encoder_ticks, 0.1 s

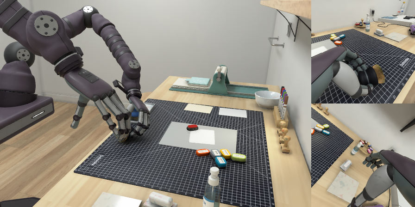R joints -32 18 -26 117 -53 17 50, 622 -195 234, 0 0 -100, 100 0 0, 114, tips 15 -24 137, 21 109 141, 4 109 141, -13 110 136, -28 111 118. L joints 55 45 47 110 7 19 -46, 538 192 33, -16 -56 -82, -93 37 -7, 38, tips 15 -13 140, 21 -66 141, 4 -66 141, -12 -61 136, -27 -63 120. Torso joints 489. Camera 930 -747 527, -27 90 -35, 96 29 1
1680,2256,1748,3384,1444,2246,2619,114,15,-24,137,21,109,141,4,109,141,-13,110,136,-28,111,118,2679,2564,2578,3304,2133,2267,1525,38,15,-13,140,21,-66,141,4,-66,141,-12,-61,136,-27,-63,120,489

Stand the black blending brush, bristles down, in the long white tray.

1680,2255,1747,3384,1444,2246,2620,114,15,-24,137,21,109,141,4,109,141,-13,110,136,-28,111,118,2672,2534,2579,3322,2140,2255,1535,23,15,-27,138,20,-58,139,4,-61,139,-12,-60,136,-27,-63,121,490
